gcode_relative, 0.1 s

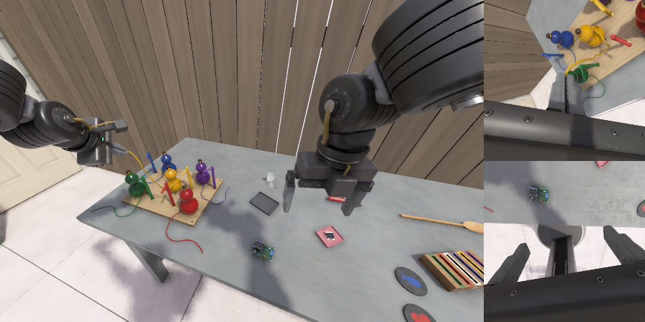R 364 -129 315, 0 0 -100, 0 -100 0, 110. L 526 403 323, 70 12 -71, -68 -21 -70, 2. Camera 138 7 583, 81 6 -58, 7 -100 0

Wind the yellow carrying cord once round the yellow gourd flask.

T2 G91 G1 X0.0 Y0.0 Z0.0 A0.0 B0.0 C0.0 S0.4
